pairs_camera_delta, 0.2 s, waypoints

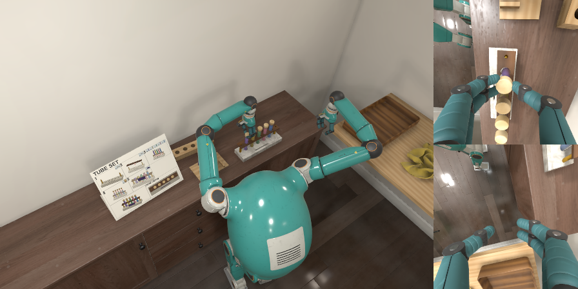R 591 -84 1817, -2 63 78, -37 -73 58, 38, tips 0 -28 145, 12 27 146, -12 27 147. L 174 -62 1884, 1 66 75, -55 -62 55, 18, tips 0 18 145, 12 -18 146, -12 -18 146. Base. Camera 2382, 2 -63 -77

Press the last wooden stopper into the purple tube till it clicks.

R: position x=+0 y=+0 z=+0 grip=+1 thumb thumb_x=+0 thumb_y=+0 thumb_z=+0 index index_x=+0 index_y=+1 index_z=+0 middle middle_x=+0 middle_y=+0 middle_z=+0 | L: position x=+0 y=-1 z=+0 rotation rx=+0.0 ry=+0.0 rz=+0.0 grip=+2 thumb thumb_x=+0 thumb_y=+2 thumb_z=+0 index index_x=+0 index_y=-1 index_z=+0 middle middle_x=+0 middle_y=-2 middle_z=+0 | base forward=+0 left=+0 turn_left=+0.0
